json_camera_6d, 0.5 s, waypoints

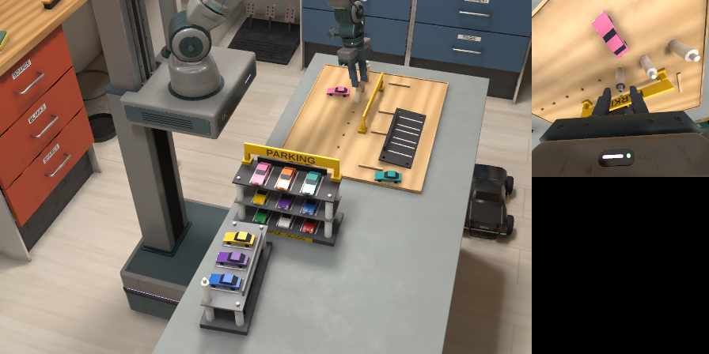R 291 -301 1990, 22 82 52, 68 -51 52, 34. Base. Camera 2041, -4 -74 -67
{"arm": {"position": [0.291, -0.301, 1.990], "rotation": [-0.698, -0.244, 0.673, 0.682, -0.513, 0.521], "gripper": 0.034}, "base": [0.000, 0.000, 0.000]}

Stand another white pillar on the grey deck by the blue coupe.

{"arm": {"position": [0.291, -0.273, 2.015], "rotation": [-0.698, -0.243, 0.674, 0.682, -0.514, 0.521], "gripper": 0.034}, "base": [0.000, 0.000, 0.000]}
